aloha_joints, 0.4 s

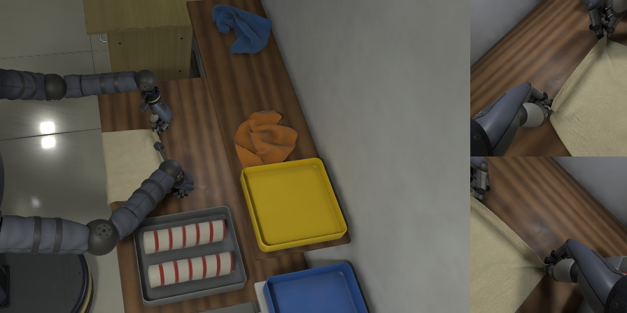R joints 70 9 -87 54 72 -59 33, 618 10 883, -37 7 -93, 89 30 -34, 0, tips 14 50 123, 22 56 127, 4 55 126, -12 46 119, -27 49 110. L joints 39 25 -22 70 45 -84 -3, 595 256 883, -37 -7 -92, -89 31 34, 0, tips 14 -57 118, 26 -55 126, 3 -52 124, -12 -47 122, -27 -50 109. Torso joints 778. Base. Camera 449 -817 2424, 23 50 -84, 96 -23 12
[0.678, 0.442, -0.389, 1.221, 0.785, -1.473, -0.051, 0.00, 0.014, -0.057, 0.118, 0.026, -0.055, 0.126, 0.003, -0.052, 0.124, -0.012, -0.047, 0.122, -0.027, -0.050, 0.109, 1.213, 0.152, -1.512, 0.945, 1.264, -1.025, 0.581, 0.00, 0.014, 0.050, 0.123, 0.022, 0.056, 0.127, 0.004, 0.055, 0.126, -0.012, 0.046, 0.119, -0.027, 0.049, 0.110, 0.778, 0.000, 0.000, 0.000]

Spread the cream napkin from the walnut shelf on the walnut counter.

[0.718, 0.424, -0.402, 1.155, 0.780, -1.478, -0.067, 0.00, 0.019, -0.074, 0.108, 0.019, -0.034, 0.117, 0.004, -0.044, 0.120, -0.012, -0.047, 0.122, -0.027, -0.050, 0.109, 1.217, 0.104, -1.494, 0.840, 1.301, -1.043, 0.503, 0.00, 0.019, 0.080, 0.105, 0.019, 0.032, 0.116, 0.005, 0.045, 0.121, -0.012, 0.046, 0.119, -0.027, 0.050, 0.109, 0.778, 0.000, 0.000, 0.000]
